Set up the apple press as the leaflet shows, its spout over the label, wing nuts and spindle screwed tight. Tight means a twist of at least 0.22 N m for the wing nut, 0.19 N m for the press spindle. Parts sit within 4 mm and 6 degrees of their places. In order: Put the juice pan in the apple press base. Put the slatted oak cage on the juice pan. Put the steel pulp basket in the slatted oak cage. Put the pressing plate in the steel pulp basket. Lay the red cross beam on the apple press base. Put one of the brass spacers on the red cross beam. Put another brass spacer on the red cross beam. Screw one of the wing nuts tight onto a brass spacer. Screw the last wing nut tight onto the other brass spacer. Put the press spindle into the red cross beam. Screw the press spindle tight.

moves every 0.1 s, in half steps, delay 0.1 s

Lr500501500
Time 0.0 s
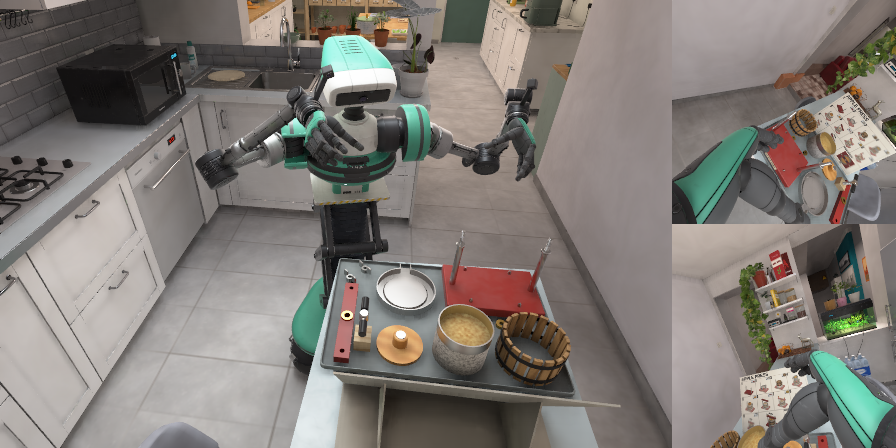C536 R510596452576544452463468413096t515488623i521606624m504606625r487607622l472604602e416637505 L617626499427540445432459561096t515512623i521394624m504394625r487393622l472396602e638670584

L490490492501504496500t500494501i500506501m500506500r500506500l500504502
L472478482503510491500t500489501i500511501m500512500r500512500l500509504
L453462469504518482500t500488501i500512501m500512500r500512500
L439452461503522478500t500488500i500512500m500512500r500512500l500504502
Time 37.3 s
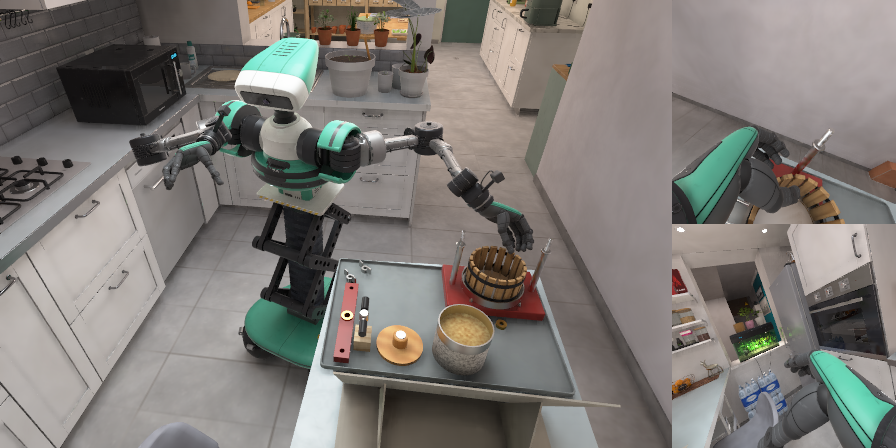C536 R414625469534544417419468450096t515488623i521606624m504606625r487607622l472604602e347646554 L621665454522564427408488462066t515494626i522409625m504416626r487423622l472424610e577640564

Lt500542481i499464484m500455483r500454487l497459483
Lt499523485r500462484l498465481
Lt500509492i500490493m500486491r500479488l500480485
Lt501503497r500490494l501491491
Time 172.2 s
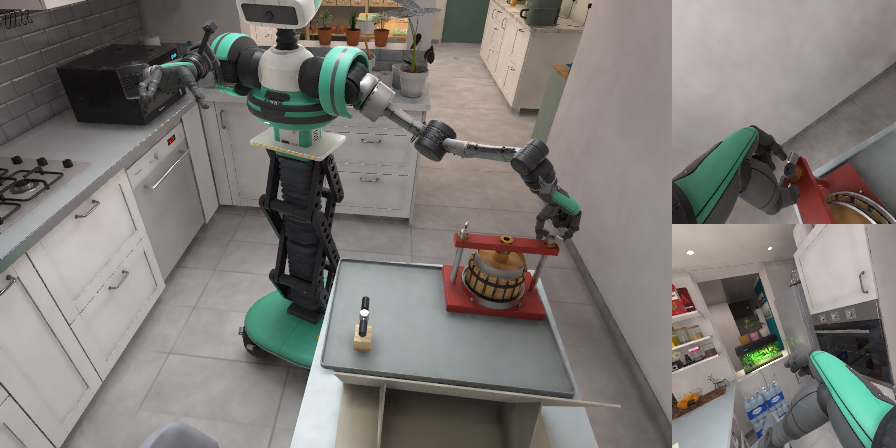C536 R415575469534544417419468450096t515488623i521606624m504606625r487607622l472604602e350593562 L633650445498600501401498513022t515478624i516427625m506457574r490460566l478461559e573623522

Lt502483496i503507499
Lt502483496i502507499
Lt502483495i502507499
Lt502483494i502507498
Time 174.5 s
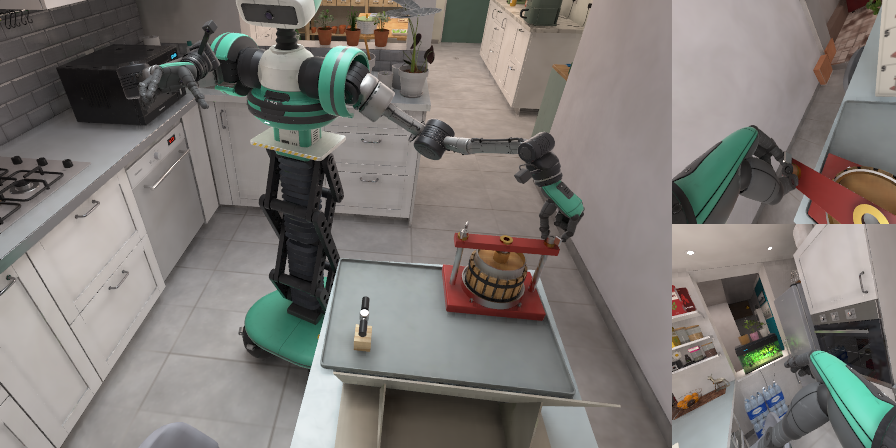C536 R414575469534544417419468450096t515488623i521606624m504606625r487607622l472604602e350593562 L633649444499600502431498572005t519467625i516439624m506456565r491459557l478459552e574625528

L502496494500538500500
L502496494500538500500t495464483i505529486m500499499r499499499
L502496494498538499500
L502496494498538499500t493464483r500498499
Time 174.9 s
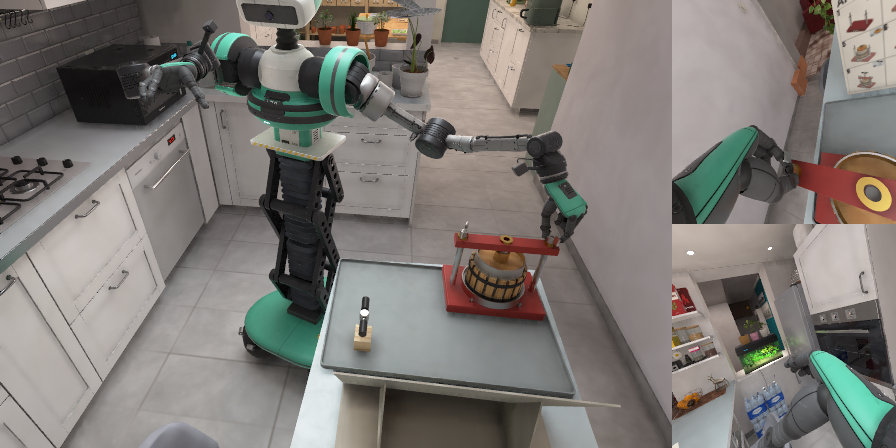C536 R414575469534544417419468450096t515488623i521606624m504606625r487607622l472604602e350593562 L633649444499600502452498588005t521467625i516438624m506455563r490458556l478458551e574624528

L500496494499540497500
L500496494498538499500t491464483i505530486
L500496494498530499500t490464482
L500496494498522499500
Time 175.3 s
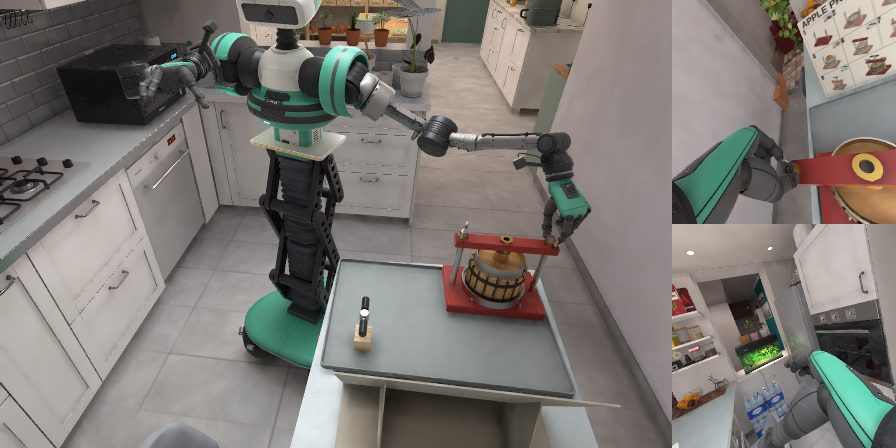C536 R414575469534544417419468450096t515488623i521606624m504606625r487607622l472604602e350593562 L633649444500600502473498596004t522466625i515438624m506455563r490457556l478458551e575621526

L500496494498518499500t488464482i506531485
L501500498500498500500
hold
Lt487464482
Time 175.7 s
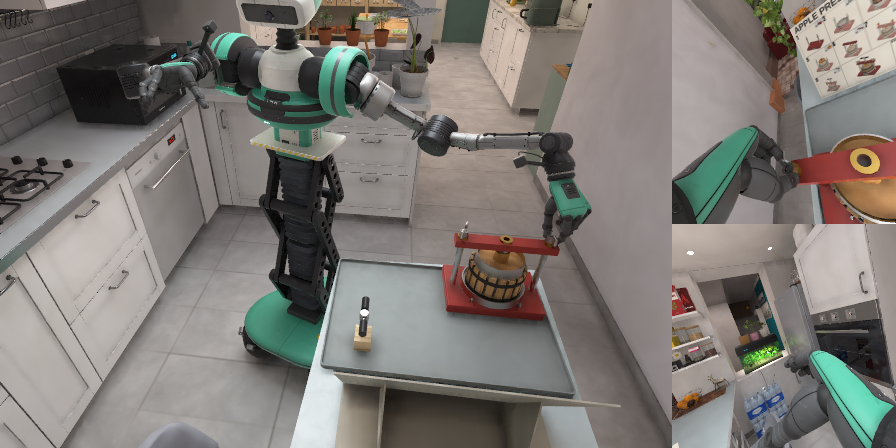C536 R414575469534544417419468450096t515488623i521606624m504606625r487607622l472604602e350593562 L633649444500600502473498596004t520466625i515438625m506455563r490457556l478458551e575621526

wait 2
L501502496t493474489i504523491
Lt496492498i501507498
Lt500501500i500499500
L501500498t499501500i500499500
Lt498501500i500498500
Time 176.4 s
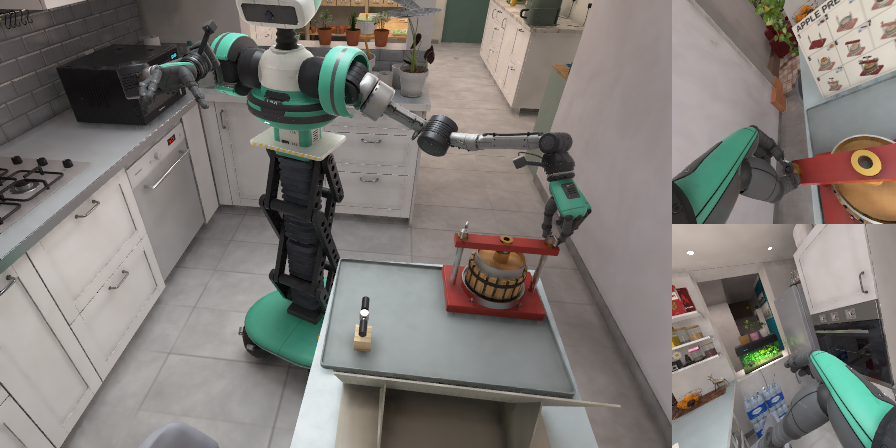C536 R414575469534544417419468450096t515488623i521606624m504606625r487607622l472604602e350593562 L634649444500600502474498597008t523468625i515436625m506455563r490457556l478458551e575621526

L499498497t498502500i500498500
Lt496508499i500493500m500500502r500501502l500501501
L500494500t493514499i500487501m500501505r500502504l500501503
L500486500t492514498i501486500m500500506r500503505
